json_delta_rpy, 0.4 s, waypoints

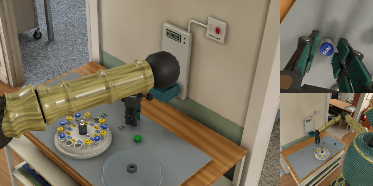R 784 -172 47, 0 0 -100, -95 -30 0, 34. Base. Camera -396 -1066 1243, 66 48 -58, 60 -80 2

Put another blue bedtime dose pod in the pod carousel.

{"arm": {"position": {"x": 0.0, "y": 0.6, "z": 0.0}, "rotation": {"roll": 0.0, "pitch": 0.1, "yaw": 0.1}, "grip": 0.12}, "base": {"forward": 0.2, "left": 0.0, "turn_left": 0.0}}
